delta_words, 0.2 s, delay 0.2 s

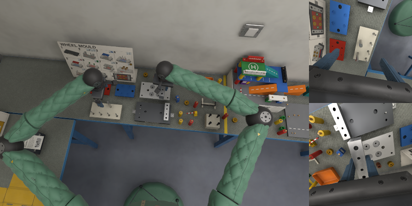R 50 1088 500, 0 100 0, -98 0 20, 28. L -279 1047 436, 0 100 0, -10 0 -99, 110. Base. Camera 1248, 0 94 35, 100 0 0

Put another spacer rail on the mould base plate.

R left 86 near 58 ccw 3 close 28 L right 0 tipaway 0 B500500500
